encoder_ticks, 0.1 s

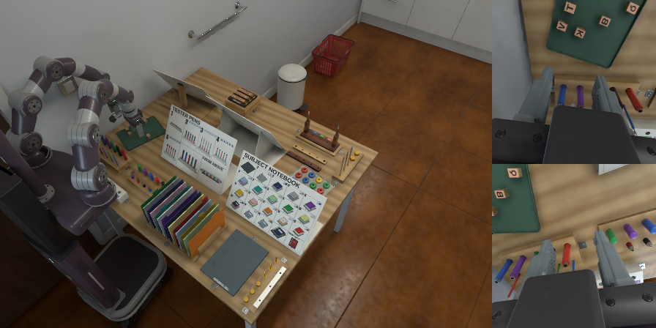R joints -25 31 25 83 1 41 40, 459 4 191, 1 2 -100, -26 -96 -2, 50. L joints 1 34 22 82 0 41 -16, 511 200 189, 1 1 -100, -27 -96 -1, 50. Torso joints 796. Base. Camera -313 -1124 1420, 54 35 -77, 51 -86 -3
1759,2403,2328,2990,2062,2509,2499,50,2062,2434,2294,2987,2043,2515,1861,50,796,0,0,2048

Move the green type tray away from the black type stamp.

1801,2281,2353,3104,2059,2498,2410,63,2035,2314,2318,3101,2045,2507,1943,63,796,0,0,2048
